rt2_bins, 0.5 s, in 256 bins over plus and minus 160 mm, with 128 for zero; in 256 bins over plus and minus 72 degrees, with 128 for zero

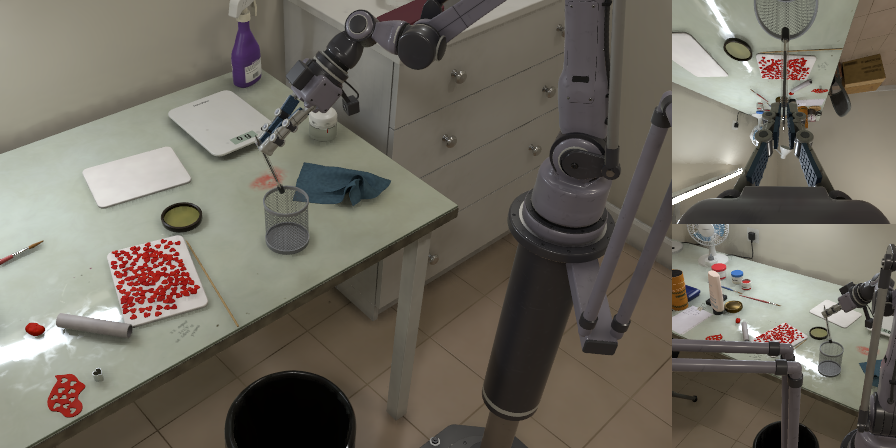R 486 -54 231, 61 36 -71, -51 86 0, 8. Camera 282 922 917, 7 -75 -66, -99 -11 2

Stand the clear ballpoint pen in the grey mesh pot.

0 117 121 72 128 128 128 255
